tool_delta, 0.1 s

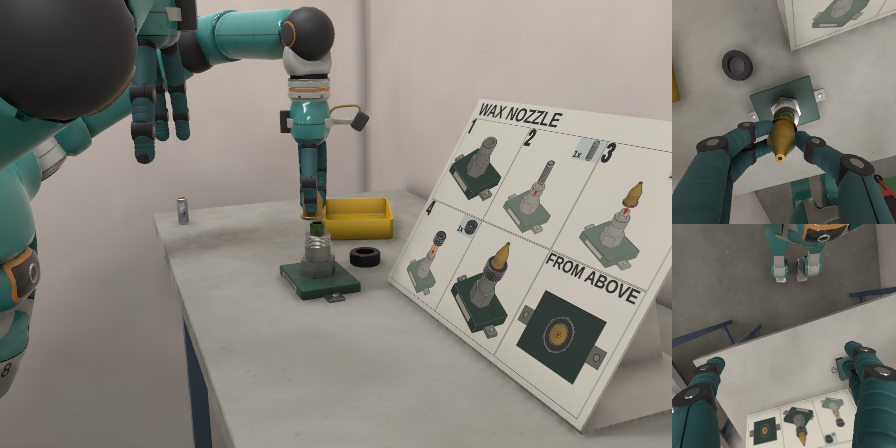R -180 83 648, 0 100 0, -8 0 100, 126, tips 0 -75 146, 12 74 147, -12 74 147. L -39 217 908, -1 100 1, -2 1 -100, 20, tips 0 18 145, 12 -19 146, -12 -18 146. Base. Camera 342, -1 27 96, 100 2 0

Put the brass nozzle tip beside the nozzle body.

R500500500 L474479492500500500485t500487495i500511496m500509497 B500500500
